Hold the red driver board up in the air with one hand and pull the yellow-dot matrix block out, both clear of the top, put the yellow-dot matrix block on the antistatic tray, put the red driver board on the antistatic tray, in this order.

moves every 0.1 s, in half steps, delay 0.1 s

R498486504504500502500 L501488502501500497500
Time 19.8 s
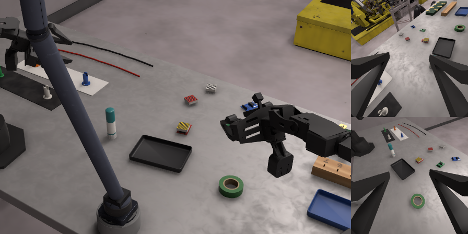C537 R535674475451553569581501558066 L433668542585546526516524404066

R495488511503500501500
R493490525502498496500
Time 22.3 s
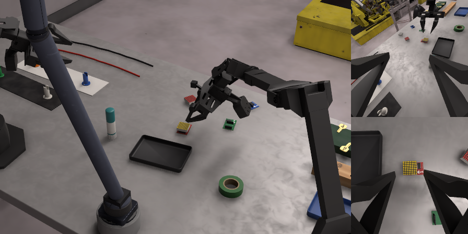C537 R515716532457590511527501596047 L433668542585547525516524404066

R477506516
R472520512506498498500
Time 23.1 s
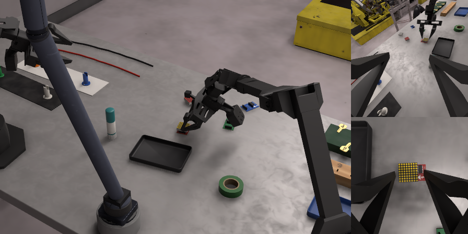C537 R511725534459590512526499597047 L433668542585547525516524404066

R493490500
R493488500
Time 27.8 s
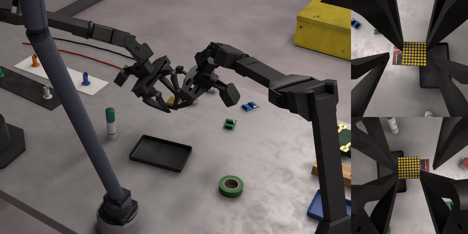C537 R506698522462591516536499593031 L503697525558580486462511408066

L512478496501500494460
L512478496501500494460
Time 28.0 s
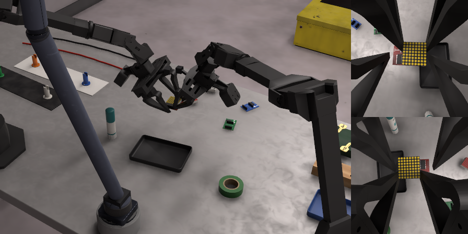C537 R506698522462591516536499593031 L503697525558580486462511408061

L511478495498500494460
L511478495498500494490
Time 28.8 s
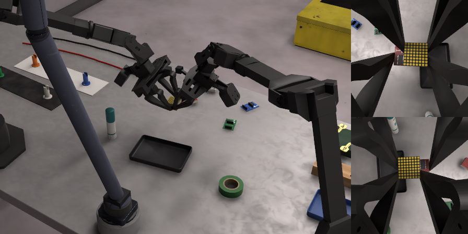C537 R506698522462591516536499593031 L503697525558580486463511408048

R496454501 L509482496499502496500
R494448502509502506500 L508486494
R495438503 L505494494
R495430506512502506500 L504500495501502497500
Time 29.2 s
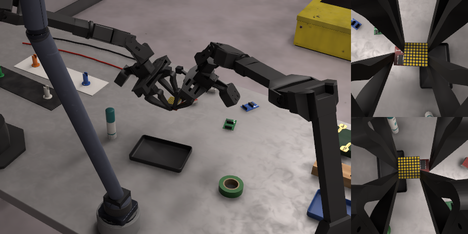C537 R506698521462591515536499593031 L503697525558580486462511408048

R495422506 L501506494
R493416507 L498512497
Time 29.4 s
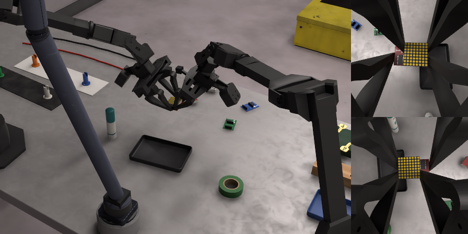C537 R506698521463592515536499593031 L504697524559580486462511408048

R491410508 L496516498
R490404510 L494518499
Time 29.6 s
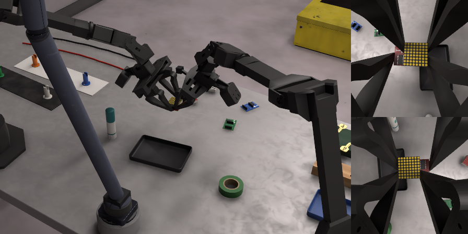C537 R507698521464592514536500593031 L504697524560579486463512408048

R488402511 L493520500
R490416507
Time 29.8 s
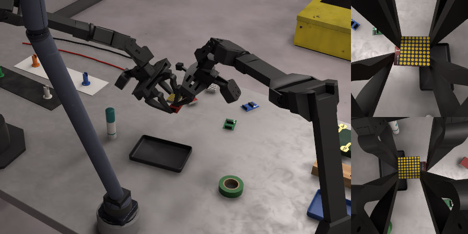C537 R506694521462591516536499593031 L503699524558580485462511408048

hold
hold
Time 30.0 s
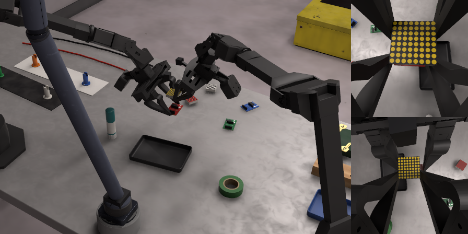C537 R506691522462591517536498593031 L503700524558580485462511408048

L503492501
hold
R495452503 L501490502
R501458502 L494480512499498496500
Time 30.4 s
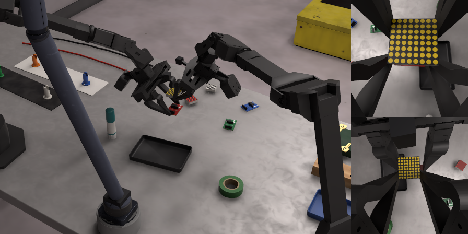C537 R506691522462591517536498593031 L503700524558580485462511408048

R506464498506500505500 L477470523501498494500
R505468489506502505500 L451466534502502496500
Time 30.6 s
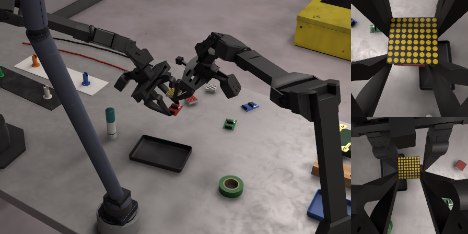C537 R506691522462591517536498593031 L503701524558580485461511408048

R500472483505502504500 L425464540503508498500
R483474475508504504500 L404470530505518504500
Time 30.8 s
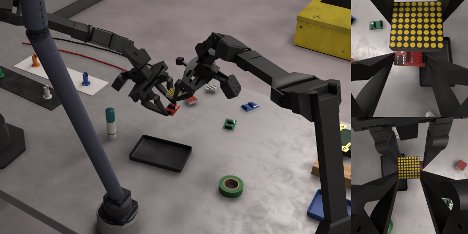C537 R506692521462591516536499593031 L500701526557581485461511409048

R462482470508506504500 L391480515507530510500
R437512461505506504500 L388484497506540515500
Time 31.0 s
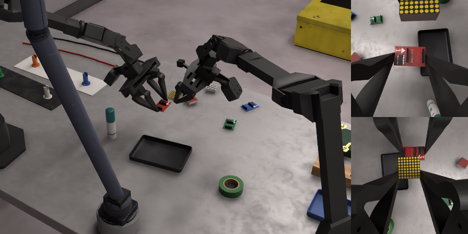C537 R507693520462591516538499593031 L492700529555582484457511411048

R423546456503504501500 L391486483506546515500
R419572457501504502500 L396486477504548517500
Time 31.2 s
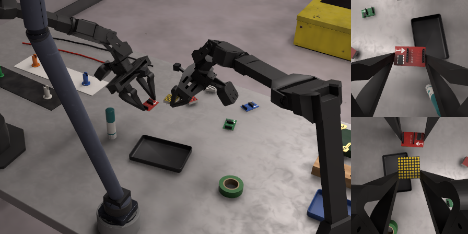C537 R503695517462591517540499592031 L483701529549585480447510416048

R424594460 L405488476502546513500
R438602467 L426488481501536512500
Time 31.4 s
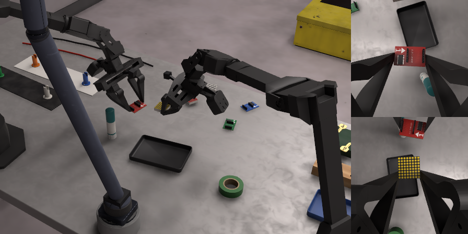C537 R497700514463591518541499591031 L475701527541588475436508424048

R454598476502500503500 L448486488501524504500
R471590486 L469486494501514502500
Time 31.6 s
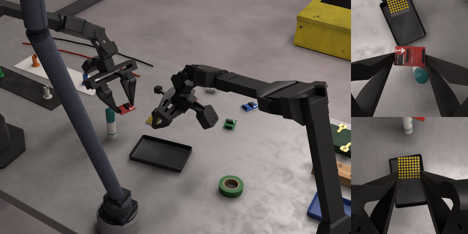C537 R492709510463591517541499591031 L468701525533589470427504432048

R483580493
R489564498502498503500
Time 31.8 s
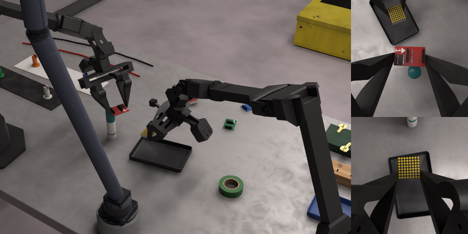C537 R489717509463591517541499591031 L465702524529590468423503436048

R492546498
R492526498
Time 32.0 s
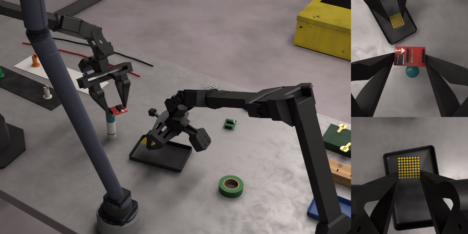C537 R489724508462591517541499591031 L464702523528590468422502437048

R491510501
R491500501
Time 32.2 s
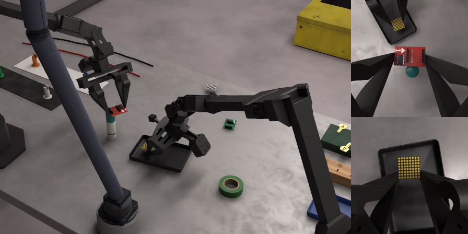C537 R489728508462591517541500591031 L464702523528590468422502437048

hold
hold
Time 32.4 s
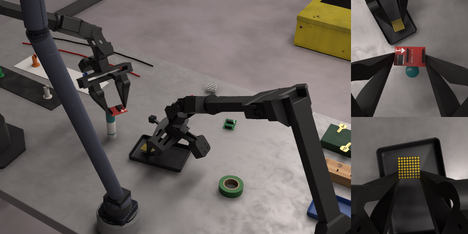C537 R488728508462591518541500591031 L464702523528590468422502437048

hold
R494496499501498502512
hold
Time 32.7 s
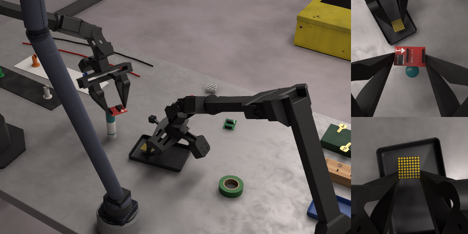C537 R488728508462591518541500591031 L464702523528590468422502437048

hold
hold
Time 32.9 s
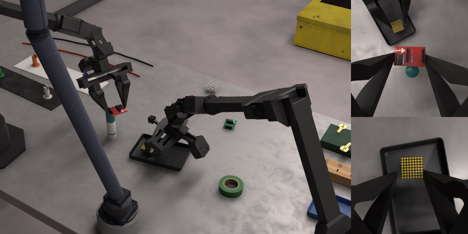C537 R488728508461591518541500591043 L464702523528590468422502437048

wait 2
R496462508505500504500
R493430515509502506500
R499394516
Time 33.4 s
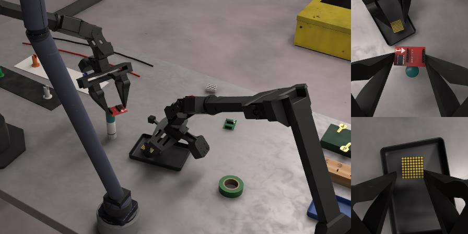C537 R488728508461591517540500591043 L464702523528590468422502437048

R505360518511504505500 L505482504
R526340513509506506500 L523484494
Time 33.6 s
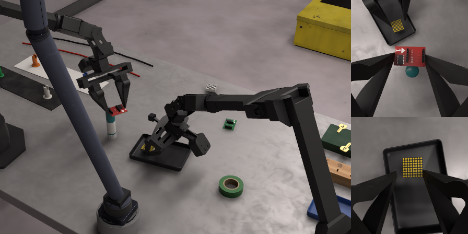C537 R488724508462591517541500591043 L464702523528590468422502437048

R551340504508506504500 L550486480
R577340495507506503500 L589494456500500493500
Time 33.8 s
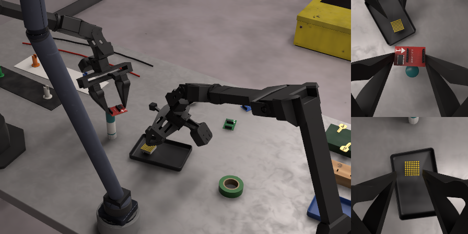C537 R490715508462591518541499591043 L465702523528590468423502437048

R597348486504504502500 L620506431
R606370478 L642522416499502491500
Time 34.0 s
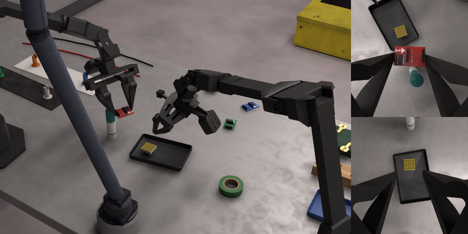C537 R496705507463591519543499590043 L471702520529590468423502436048

R611396474 L650534411499502491500
R608424474 L640546418497502492500
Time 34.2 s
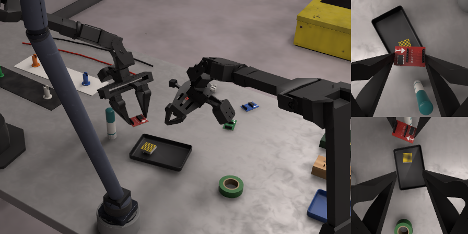C537 R504696505463591518543499590043 L482705514529590467423502437048

R598446476502500503500 L624552429
R577460481 L588558451
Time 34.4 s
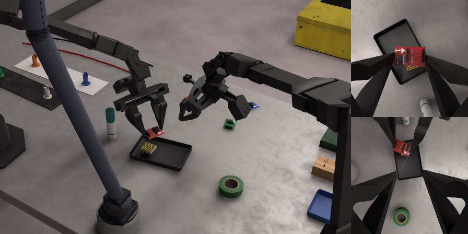C537 R513692503463591518543499590043 L492710507530589467422502437048

R554468487 L556558471
R530472491 L528550488499500496500
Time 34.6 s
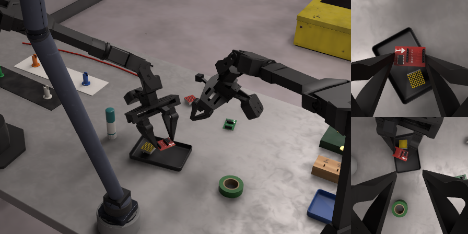C537 R519691502463591517543500590043 L498716504529589466422502438048

L515538494
L511520495
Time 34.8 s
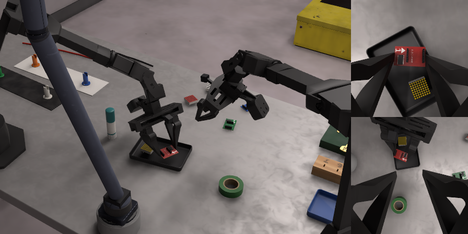C537 R521691501463591517543500590043 L499722503530589466422502437048

L505510494
hold
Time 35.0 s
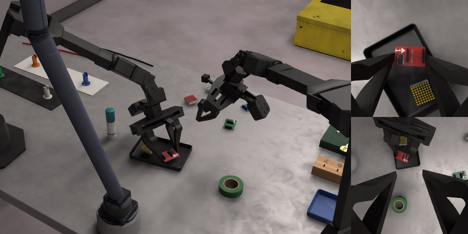C537 R521691501463591517543500590043 L500724503530589466422503437048

hold
hold
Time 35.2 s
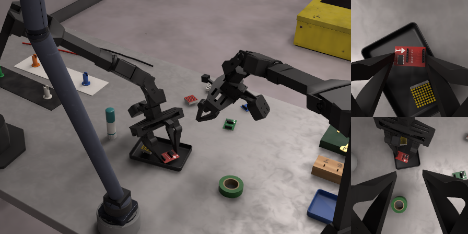C537 R521691501463591517543500590043 L500725503530589466422503437048

hold
L505490494499502498510
hold
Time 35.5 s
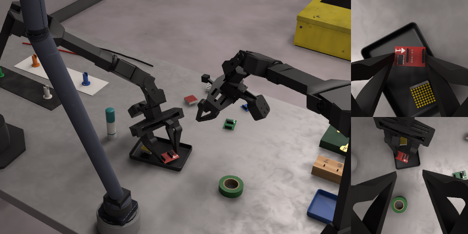C537 R521691501463591517543500590043 L500725503530589466422503437048

L505490494
hold
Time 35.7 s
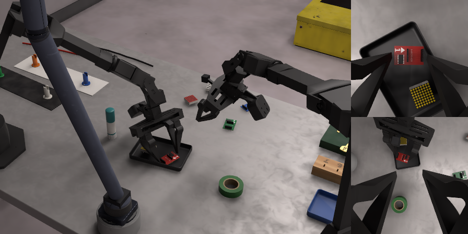C537 R521691501463591517543500590043 L499725503529589466422502437058

L512470496500500493500
L518444497500500490500
L522414497501500487500
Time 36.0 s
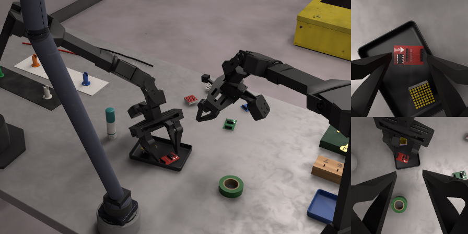C537 R521691501463591517543500590043 L499725503529589466422502437058

L524382496
L520356501
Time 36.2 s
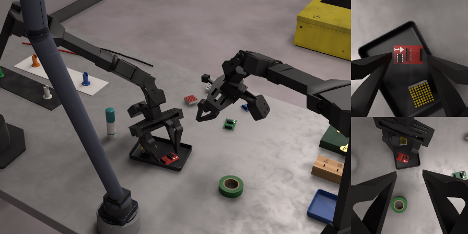C537 R521691501463591517543500590043 L499724503529590466422501437058

L508344512501498487500
L488344525
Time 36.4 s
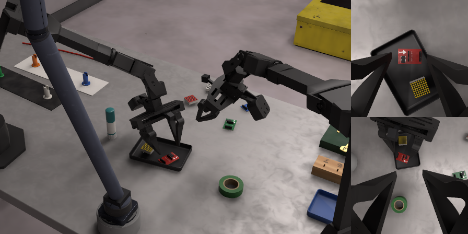C537 R521691501463591517543500590043 L500716503530589466422502437058

L465352544502498492500
L451370559
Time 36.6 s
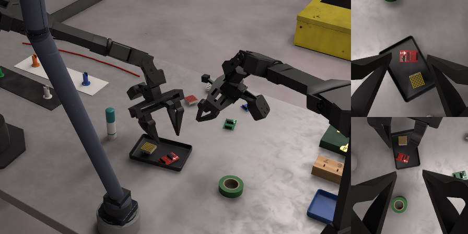C537 R521691501463591517543500590043 L499707503530589466422503437058

L442390564501498494500
L445418558
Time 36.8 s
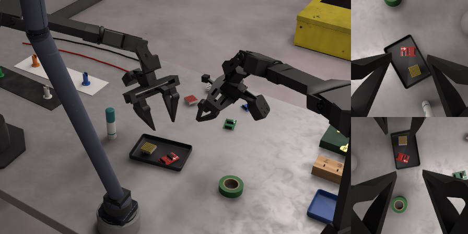C537 R522691501463591517543500590043 L496698507531589466422503437058

L455442544
L472458529
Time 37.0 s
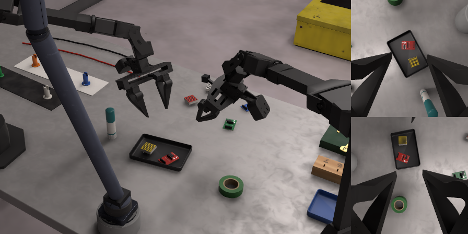C537 R522691501463591517543500590043 L491693512531589466423503437058

hold
hold
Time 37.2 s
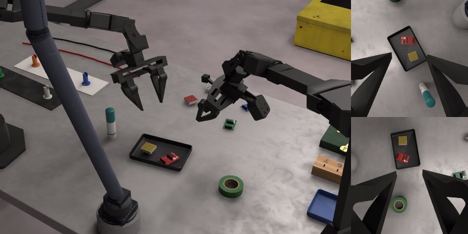C537 R522691501463591517543500590043 L488691515530589467423503437058

L497474502
hold
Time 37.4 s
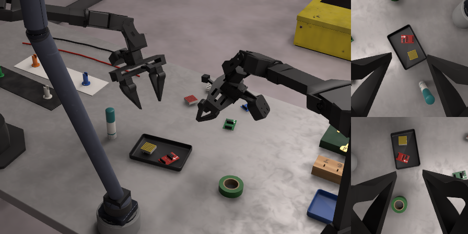C537 R522691501463591517543500590043 L487691515530589467423502437058

hold
hold
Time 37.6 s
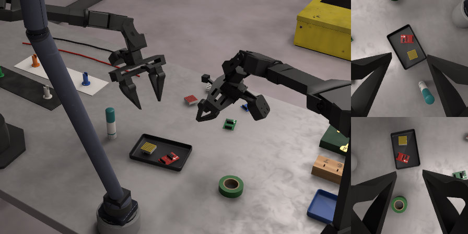C537 R522691501463591517543500590043 L487691515530589467423502437058

hold
hold
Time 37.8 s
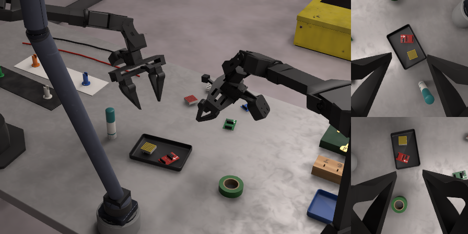C537 R522691501463591517543500590043 L487691515530589467422502437058

hold
hold
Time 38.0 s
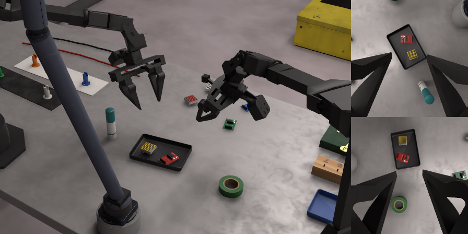C537 R522691501463591517543500590043 L487691515530589467422502437058

done
